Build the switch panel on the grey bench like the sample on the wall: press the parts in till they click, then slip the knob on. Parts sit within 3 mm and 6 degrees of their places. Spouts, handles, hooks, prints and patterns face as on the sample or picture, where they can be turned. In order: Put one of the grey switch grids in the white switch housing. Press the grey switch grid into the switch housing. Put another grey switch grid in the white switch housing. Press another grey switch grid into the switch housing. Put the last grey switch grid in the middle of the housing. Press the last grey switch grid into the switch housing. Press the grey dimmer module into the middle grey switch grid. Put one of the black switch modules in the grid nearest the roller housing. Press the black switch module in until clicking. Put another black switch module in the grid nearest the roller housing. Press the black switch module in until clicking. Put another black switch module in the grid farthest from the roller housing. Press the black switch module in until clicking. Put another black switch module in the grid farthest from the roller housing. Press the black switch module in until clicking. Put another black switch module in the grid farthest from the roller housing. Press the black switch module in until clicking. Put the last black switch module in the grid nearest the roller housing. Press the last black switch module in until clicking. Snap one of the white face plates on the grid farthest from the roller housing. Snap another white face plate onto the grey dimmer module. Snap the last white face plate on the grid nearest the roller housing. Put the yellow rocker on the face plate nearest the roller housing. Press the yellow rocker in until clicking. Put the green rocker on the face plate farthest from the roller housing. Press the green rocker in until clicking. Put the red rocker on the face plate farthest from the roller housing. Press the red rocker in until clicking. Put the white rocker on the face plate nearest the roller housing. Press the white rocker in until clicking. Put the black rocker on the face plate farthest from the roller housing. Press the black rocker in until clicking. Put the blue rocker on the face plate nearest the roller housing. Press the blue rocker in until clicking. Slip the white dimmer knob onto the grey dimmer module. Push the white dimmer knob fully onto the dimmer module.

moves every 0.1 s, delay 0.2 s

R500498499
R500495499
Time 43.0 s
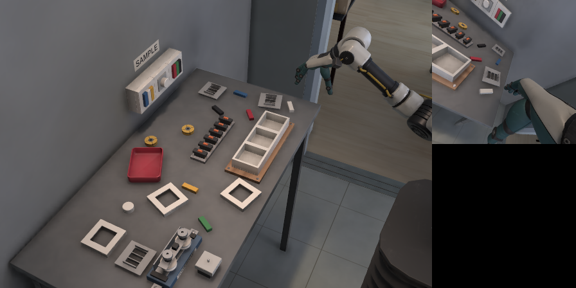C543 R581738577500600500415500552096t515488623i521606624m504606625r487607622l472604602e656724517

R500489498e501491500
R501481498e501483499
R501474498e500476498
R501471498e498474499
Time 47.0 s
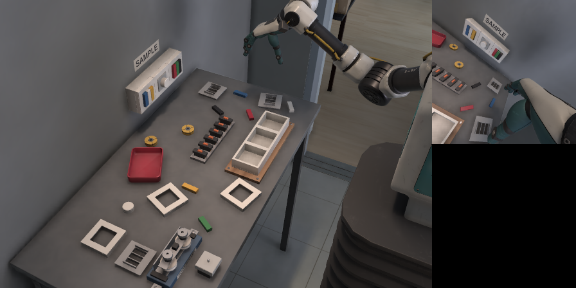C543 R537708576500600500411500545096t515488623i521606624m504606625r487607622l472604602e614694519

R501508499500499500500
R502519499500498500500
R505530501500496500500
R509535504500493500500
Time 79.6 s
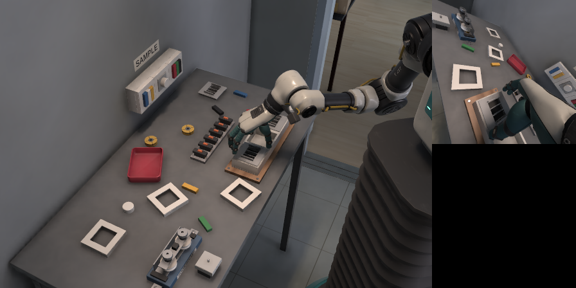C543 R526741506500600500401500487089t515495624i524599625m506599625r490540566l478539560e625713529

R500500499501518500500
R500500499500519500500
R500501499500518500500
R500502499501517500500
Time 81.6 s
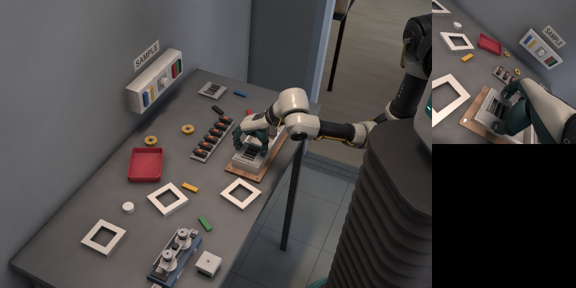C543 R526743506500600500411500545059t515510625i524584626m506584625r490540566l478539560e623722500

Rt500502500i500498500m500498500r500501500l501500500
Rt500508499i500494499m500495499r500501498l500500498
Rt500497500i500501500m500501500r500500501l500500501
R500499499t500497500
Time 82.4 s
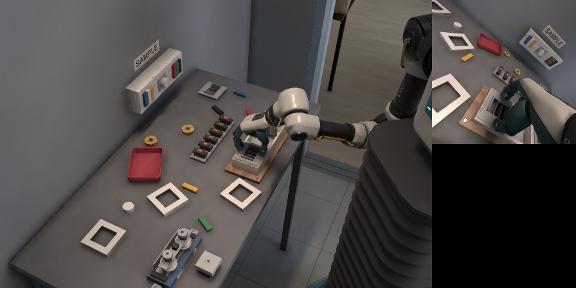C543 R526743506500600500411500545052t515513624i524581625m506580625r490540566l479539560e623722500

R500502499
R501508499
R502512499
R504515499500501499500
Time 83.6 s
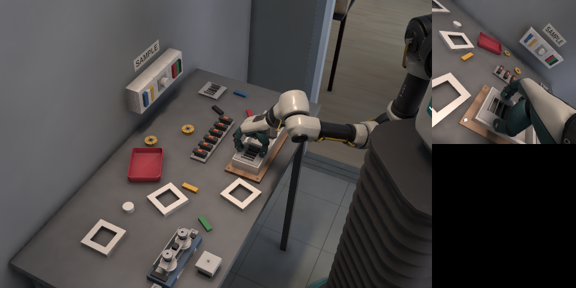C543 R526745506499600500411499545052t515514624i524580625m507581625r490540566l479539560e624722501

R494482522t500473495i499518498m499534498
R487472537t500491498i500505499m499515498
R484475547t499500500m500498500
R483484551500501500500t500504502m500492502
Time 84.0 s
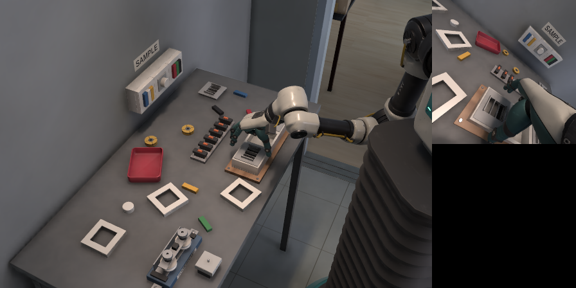C543 R525742510500600500411500546096t516487622i523607624m506610625r490540566l479539560e622721507

R482491553t500503501m500494501
R481496553
R481500553
R481502554501501501500
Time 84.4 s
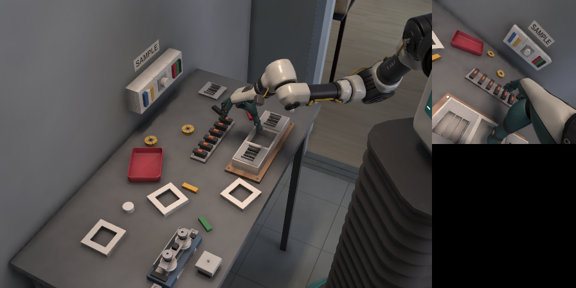C543 R518736532500600500411501546096t515487623i524606624m506607625r490540566l479539560e616705541

R481504553
R482506553
R482508553500501500500
R482510553
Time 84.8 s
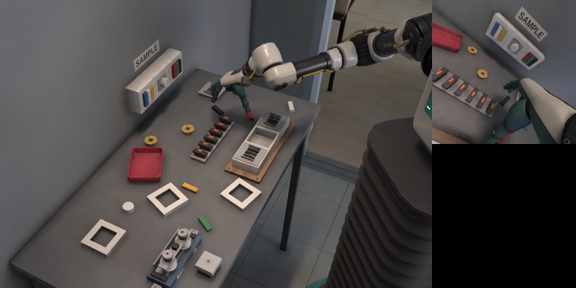C543 R511737554500600500412500547096t515487623i524606624m506606625r490540566l479539560e613687558

R482512553
R482513552501501501500
R483515549
R485517542
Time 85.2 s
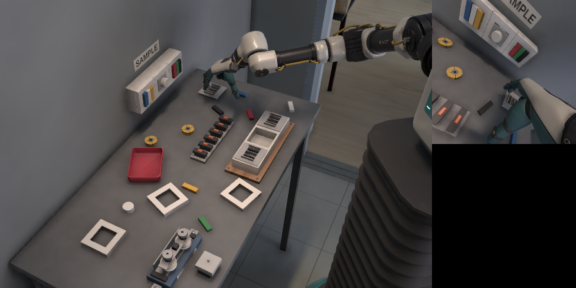C543 R503741577500600499412501548096t515487623i524606624m506606625r490540566l479539560e605686557

R489516530501500500500
R493513517
R497508506
hold
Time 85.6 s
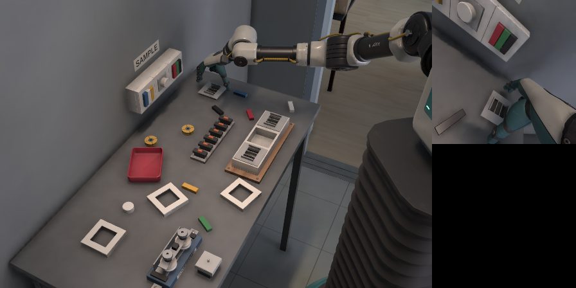C543 R496749597500600499413500549096t515487623i524606624m506606625r490540566l479539560e588689548

hold
hold
hold
hold
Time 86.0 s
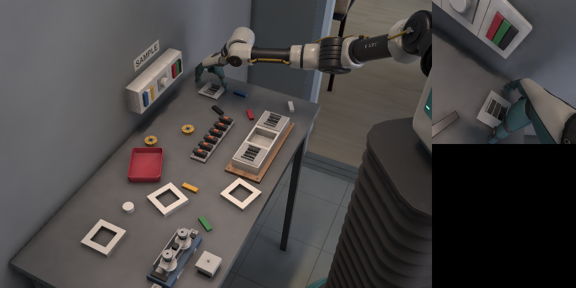C543 R496751598500600500413500549096t515487623i524606624m506606625r490540566l479539560e587689547

R502498497
hold
hold
hold
R501503499t500506501i500494501m500495500
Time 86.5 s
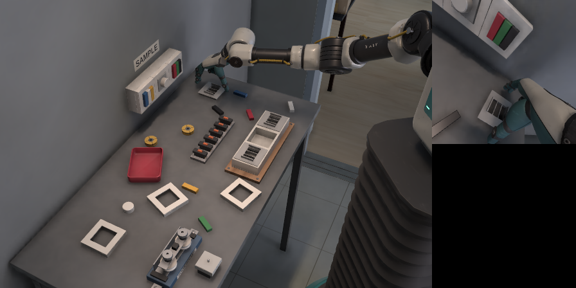C543 R496751597500600500413500549096t515487623i524606624m506606625r490540566l479539560e588689547

R502509499t500507501i500492501
R502512499t500507501m500495500
R501510499t500502501i500499500m500499500
R501505499t500507502i500497501m500496500r500500499l500500499
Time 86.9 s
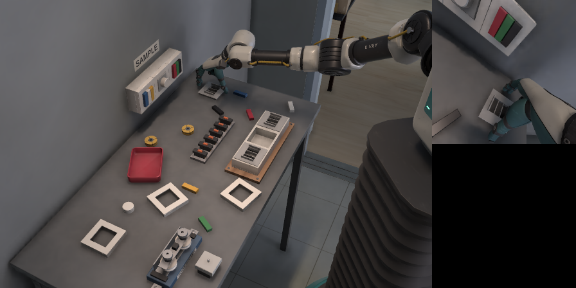C543 R496754597500600500413500549093t515493624i524599625m506602625r490540566l479539560e587690546

Rt500499500i500499500m500498500r500500499l501500500
Rt500505502i500496501m500496501r500500499l500500499
Rt500510502i500494501m500494501r500500497l500500497
Rt500497500i500501500m500499500r500500501l500500501
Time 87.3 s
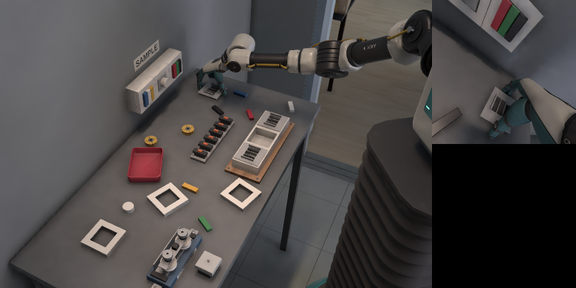C543 R496756598500600500413500549086t515496625i524596626m506599625r490540565l479539559e585690544

R501498498t500498500i500501500m500498500r500501500l501500500
Rt500503500i500497500m500497499r500501498l500501498
Rt500508501i500495500m500495500r500500497l501500497
Rt500496498i500499499r500499502l500500502
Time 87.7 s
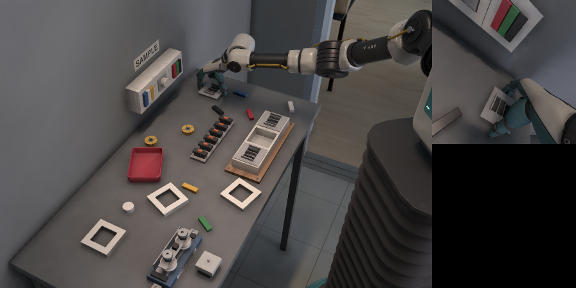C543 R496756598500600500413500549079t515500626i524594626m506594626r490541564l479539558e585690544

Rt500492498i500503499m500499500
Rt500499500i500501500m500498500r500500502l500500502
Rt500509501i500495500m500493499r500500497l500500498
Rt500500499i500498500m500498500r500500501l500500501
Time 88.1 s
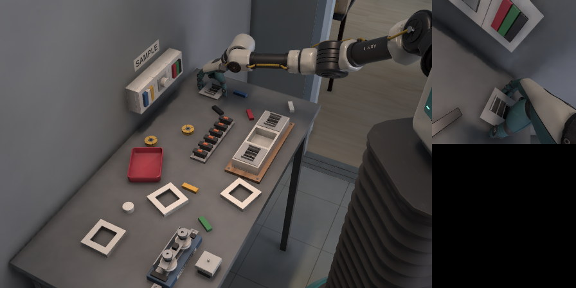C543 R496756598500600500413500549081t515496625i524594625m506592626r490540566l479539559e585690544

Rt500499499i500501500r500500501l500500501
Rt500501500i500500501m500497500l500500501
Rt500509501i500494500m500493499r500500497l500500497
Rt500512501i500492500m500492499l501500497
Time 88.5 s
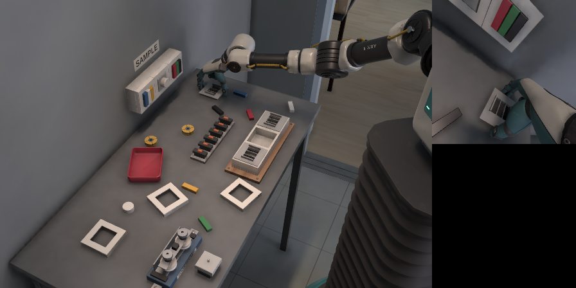C543 R496756598500600500413500549078t515498625i524592626m506590625r490540566l479539559e585690544

Rr500500497
Rt500512501m500492500r500500497l501501498
Rl501500498
Rr500500497l500500498
Rr500500497l500500498
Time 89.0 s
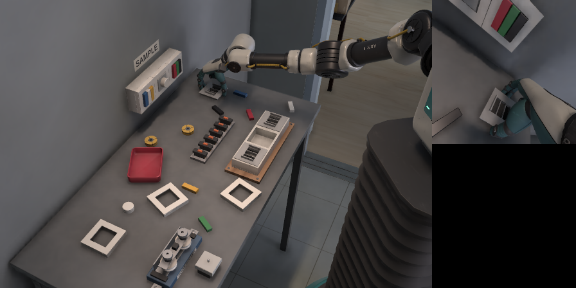C543 R496756598500600500413500549073t515500625i524588626m506588625r490540561l479540555e585690544

hold
R504492495r500501498l500501498
R507484490
R512480480
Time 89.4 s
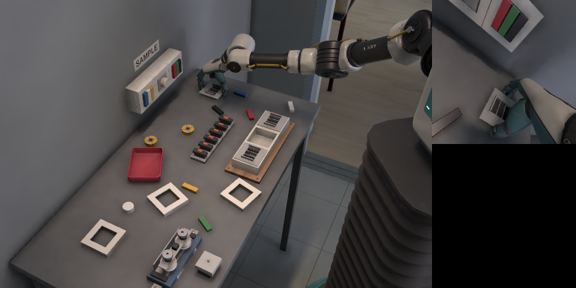C543 R496756597500600500413500549073t516500625i524588626m506588626r491540558l479540553e586691544

R517480470r499501499l500501499
R521482462500499500500
R524482457
R525484453r500501499
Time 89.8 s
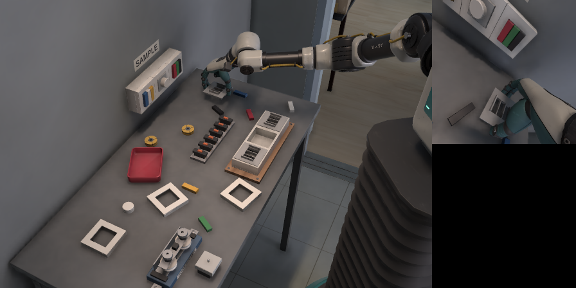C543 R501749589500600501413499549073t516500625i524588626m506588626r490541557l478541552e597691551

R526486452499499500500
R526487451
R526488451499499499500
R526489450
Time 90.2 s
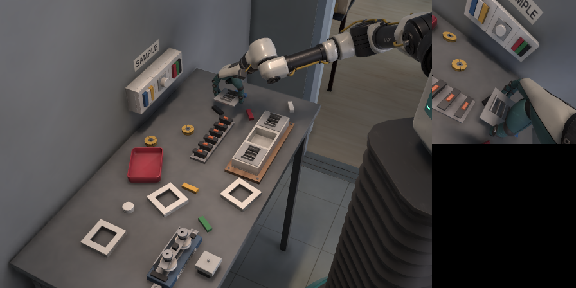C543 R511744570499600501412499547073t516500625i524588626m506588626r490542556l478541551e613682561

R526490451
R525492451500499500500
R525494451
R524496452499499499500
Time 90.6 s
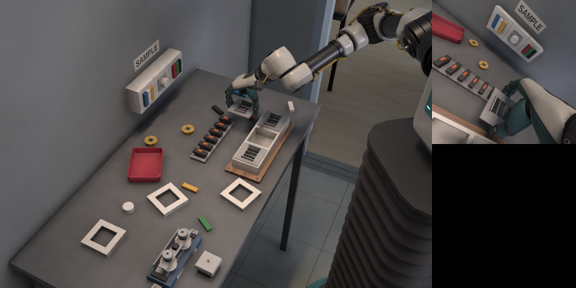C543 R522740550500600501412499547073t516500625i524588626m506588626r490542556l478541551e618673566

R523500454499499499500
R519504460
R513508472
R507508484
